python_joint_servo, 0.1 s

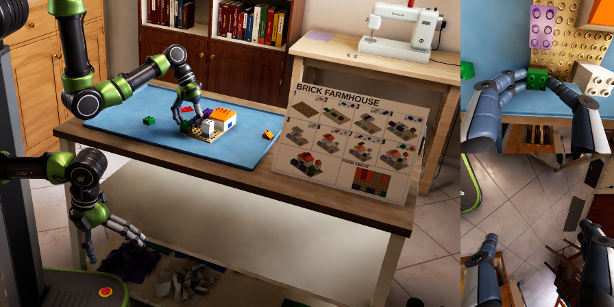R joints 1 -33 129 0 -105 0, 307 -227 2, 52 -2 -86, 86 -3 52, 126, tips 0 -75 146, 12 74 147, -12 74 147. L joints 40 -4 116 33 -94 122, 393 419 54, -6 2 -100, 90 -42 -6, 30, tips 0 23 144, 12 -24 146, -12 -24 146. Torso joints 604. Base. Camera 586 -1149 817, -2 87 -49, 100 6 7
right.servo_j([0.025, -0.575, 2.252, 0.000, -1.831, 0.007])
right.gripper.move(0.126)
right.move_thumb(0.000, -0.075, 0.146)
right.move_index(0.012, 0.074, 0.147)
right.move_middle(-0.012, 0.074, 0.147)
left.servo_j([0.706, -0.070, 2.022, 0.576, -1.642, 2.134])
left.gripper.move(0.030)
left.move_thumb(0.000, 0.023, 0.144)
left.move_index(0.012, -0.024, 0.146)
left.move_middle(-0.012, -0.024, 0.146)
torso.move(0.604)
base.move(0.000, 0.000, 0.000)

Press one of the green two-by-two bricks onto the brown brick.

left.servo_j([0.703, -0.045, 2.085, 0.581, -1.713, 2.184])
left.gripper.move(0.035)
left.move_thumb(0.000, 0.025, 0.144)
left.move_index(0.012, -0.028, 0.146)
left.move_middle(-0.012, -0.028, 0.147)
